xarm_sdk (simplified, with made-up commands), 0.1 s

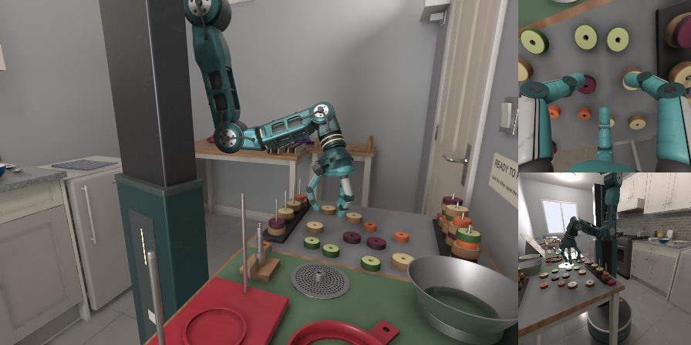R 184 -336 959, 0 1 -100, 53 85 1, 61, tips 0 -39 152, 34 20 152, -33 19 152. Base. Camera -469 -625 1231, 75 62 -25, 64 -77 -2
arm.set_servo_cartesian([184.3, -335.8, 958.8, 179.6, -0.3, 147.7])
arm.set_gripper_position(351)
arm.move_thumb(0.0, -38.8, 152.0)
arm.move_index(33.8, 19.5, 152.2)
arm.move_middle(-33.5, 19.3, 152.4)
base.move(0.0, 0.0, 0.0)

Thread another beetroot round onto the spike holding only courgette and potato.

arm.set_servo_cartesian([210.6, -369.5, 929.7, 180.0, 0.0, 147.7])
arm.set_gripper_position(353)
arm.move_thumb(0.0, -38.8, 151.9)
arm.move_index(33.7, 19.3, 152.2)
arm.move_middle(-33.6, 19.1, 152.5)
